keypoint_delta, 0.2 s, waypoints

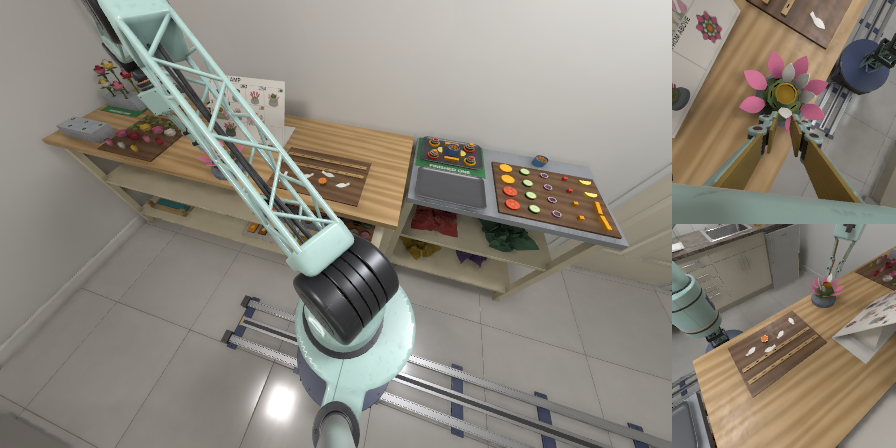R -587 594 859, 28 96 -5, 6 -7 -100, 25. Base. Camera 745, 0 81 58, 100 0 0

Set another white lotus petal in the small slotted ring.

R501501500499498476497502524 B500500500
